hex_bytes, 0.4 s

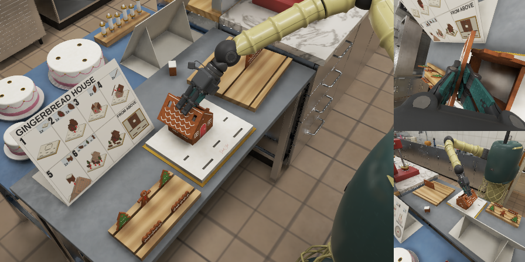R -54 923 902, -62 68 -39, 44 71 55, 7. Camera 1082, -1 76 65, 100 1 0

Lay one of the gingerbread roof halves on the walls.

7F08737F1800800800ED7
